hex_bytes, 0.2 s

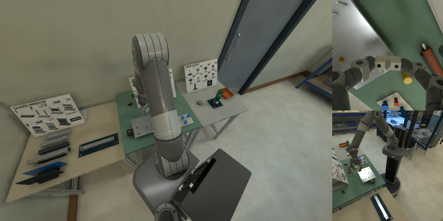R -166 747 578, 0 100 0, 30 0 95, 39, tips 0 -32 175, 30 94 176, 0 30 177, -30 94 176. Base. Head -45 53. Camera 883, 0 80 60, 100 0 0

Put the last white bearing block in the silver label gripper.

95866D78D7F481B568D67800800800800800800800800800800800800800800800800800
